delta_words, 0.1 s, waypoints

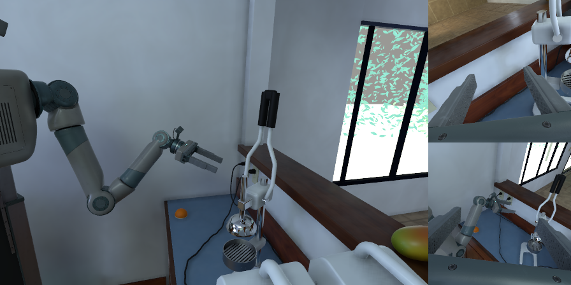R -420 -76 460, 53 36 76, 81 2 -58, 128. L 21 347 898, 92 33 -22, -27 10 -96, 80. Camera 751, 1 27 96, 100 -3 0

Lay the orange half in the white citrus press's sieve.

R right 0 tipaway 0 L left 40 down 73 away 47 tipaway 3 ccw 4 tipleft 3 open 3
